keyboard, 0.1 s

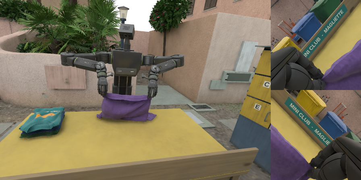R -179 327 823, 6 98 -18, 31 -19 -93, 0, tips 12 33 104, 19 43 106, 2 41 105, -11 38 102, -23 40 92. L 122 326 841, -3 98 -19, 11 19 98, 0, tips 13 -30 105, 19 -42 105, 7 -42 106, -11 -38 102, -23 -40 92. Base. Camera 1329, 2 32 95, 100 -7 0

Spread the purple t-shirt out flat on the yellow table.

R> d1 r15 w4 k1 q1 L> r15 w8 k1
